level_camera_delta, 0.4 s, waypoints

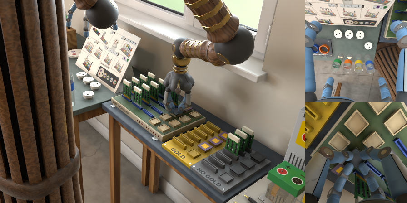R 142 760 1258, 0 100 0, -62 0 78, 26, tips 0 -23 176, 26 0 177, 0 23 177, -23 0 178. L -259 495 1534, 0 100 3, 100 0 -7, 195, tips 0 110 179, 110 0 179, 0 -110 179, -110 0 179. Base. Camera 791, 2 50 86, 100 -5 0

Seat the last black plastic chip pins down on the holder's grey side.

R500491499500500500485t500511494i480500489m500480489r522500488 L500500499 B500500500
